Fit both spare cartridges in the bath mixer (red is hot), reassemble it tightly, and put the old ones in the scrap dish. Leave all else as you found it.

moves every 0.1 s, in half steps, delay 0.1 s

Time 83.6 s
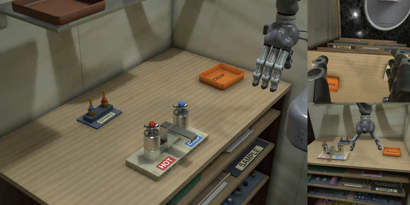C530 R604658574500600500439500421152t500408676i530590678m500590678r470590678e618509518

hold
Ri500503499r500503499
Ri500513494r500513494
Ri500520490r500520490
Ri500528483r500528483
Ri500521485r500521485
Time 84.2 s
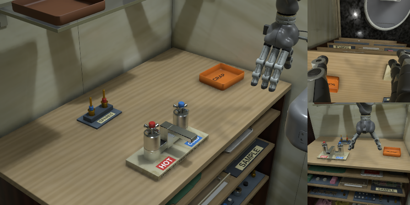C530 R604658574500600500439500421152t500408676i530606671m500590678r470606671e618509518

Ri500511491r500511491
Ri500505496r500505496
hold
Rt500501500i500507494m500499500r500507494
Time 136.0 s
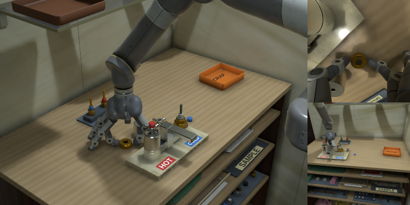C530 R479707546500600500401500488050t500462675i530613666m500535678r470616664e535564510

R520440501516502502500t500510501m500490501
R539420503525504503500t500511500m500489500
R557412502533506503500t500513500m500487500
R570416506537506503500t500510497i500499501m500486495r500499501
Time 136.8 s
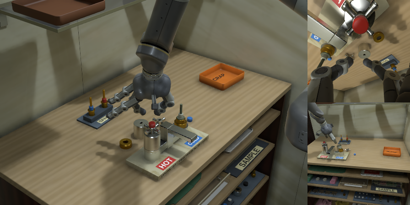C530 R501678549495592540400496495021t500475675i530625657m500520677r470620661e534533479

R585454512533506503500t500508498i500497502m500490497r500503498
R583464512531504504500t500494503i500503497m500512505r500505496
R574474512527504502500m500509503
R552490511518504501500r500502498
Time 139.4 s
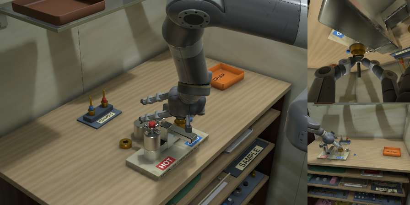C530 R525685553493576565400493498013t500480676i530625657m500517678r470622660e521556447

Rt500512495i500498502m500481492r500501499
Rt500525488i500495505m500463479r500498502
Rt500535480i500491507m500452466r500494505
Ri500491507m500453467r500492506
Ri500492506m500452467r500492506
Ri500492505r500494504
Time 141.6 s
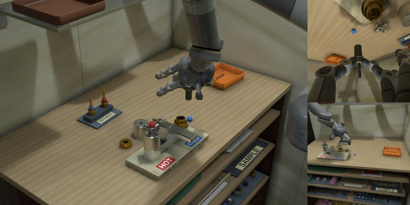C530 R535670579491577564400493494008t500483675i530598675m500514677r470602674e530540477

R540502599500494500500
R541504601500494500500
R540506599500494500500
R540506599500494502500e548516594
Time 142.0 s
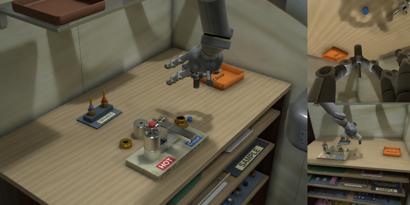C530 R542671598489577563401493490008t500483675i530598675m500514677r470602674e535540494

R540508599500492502500
R540510599500492500500
R540512599500494500500
R540514597500494502500
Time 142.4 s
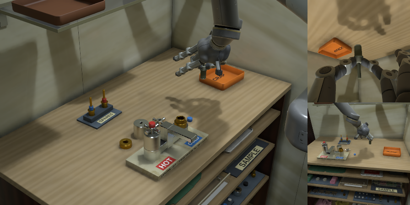C530 R550673620485577562401493485008t500483675i530598675m500515677r470602674e547544515

R540514597500494502500
R540516597500494502500e575536572
R538520598502494500500
R536526594500494500500
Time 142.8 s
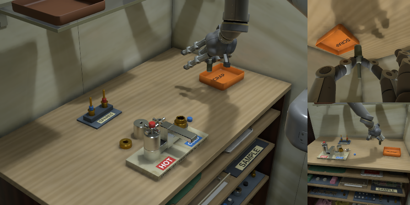C530 R559677642482577562402493481008t500483675i530598675m500515677r470602674e563551533

R533528588500494502500
R531528576502496502500
R520530552
R506524529500498500500
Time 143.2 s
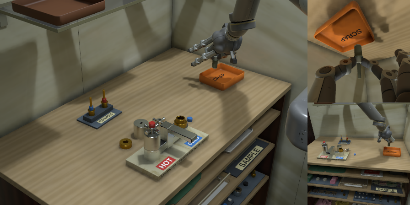C530 R568684663480577561403493477008t500483675i530598675m500514677r470602674e580567546

R500516512
hold
hold
hold
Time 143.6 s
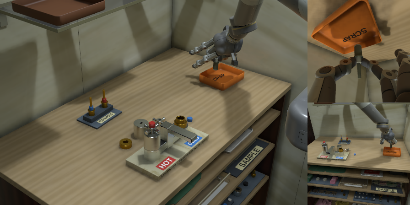C530 R568687666479577561403493476008t500483675i530598675m500515677r470602674e581571547

hold
hold
R498498498
hold
hold
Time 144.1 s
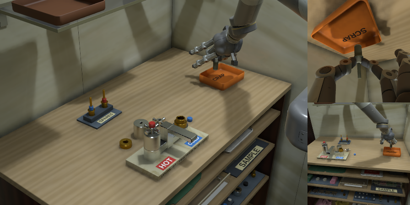C530 R568687665479577561403493476008t500483675i530598675m500515677r470602674e581571547

hold
R498516498
R496532499
R496542501
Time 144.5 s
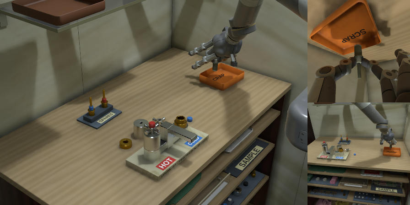C530 R567690665479577561403493476008t500483675i530598675m500515677r470602674e581574547

R498540500
R500530500
R500516500t500525488i500499500m500461477r500505497
R500504500t500509496m500485494r500502499
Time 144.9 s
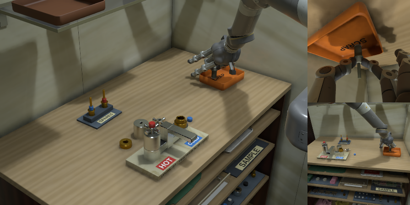C530 R567697665479577561403493476008t500483675i530598675m500515677r470602674e581579548

R500504498t500499500i500501500m500501500r500501500
Rt500498500i500501500m500502500
R500500500t500497500m500503500
Rt500497500r500498501
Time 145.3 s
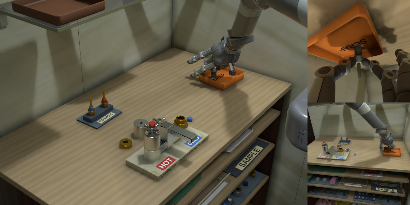C530 R567697665479577561403493476014t500480675i530598675m500517678r470602674e582580548

Rt500497500i500505497m500503500r500503499
Ri500506497r500504498
Ri500514491r500513491
Ri500515490m500501500r500513491
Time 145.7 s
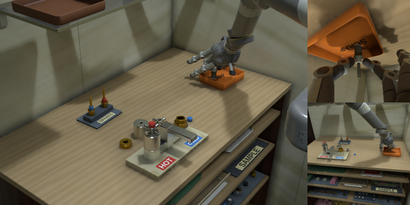C530 R567697665479577561403493476019t500478675i530603673m500520678r470605672e582580548

R502500500i500517488m500501500r500509493
Rt500499501i500513490r500509492
Rr500509493
Ri500503497
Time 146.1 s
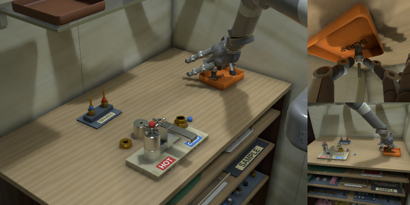C530 R567697665479577561403493476021t500477676i530622660m500521678r470618662e582580548

Ri500504496r500505496
R500490500
R500472500
R500452498i500503497
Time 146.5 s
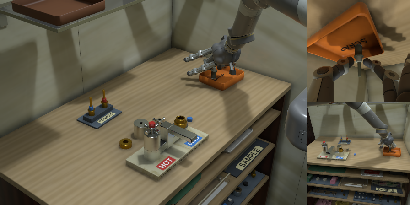C530 R567696665479577561403493476022t500476676i530621660m500521678r470625657e582579548

R500434498
R489434492500498500500
R471446480500496500500i500503497
R449462465500496500500
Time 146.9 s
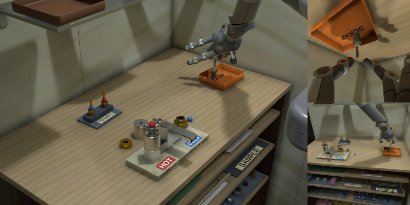C530 R566683664479576561403493475022t500476676i530620661m500521678r470625657e580568546

R426472452498494500500i500503497
R415480443498492498500i500503497
R413486442498490498500i500506495
R413490440498490500500
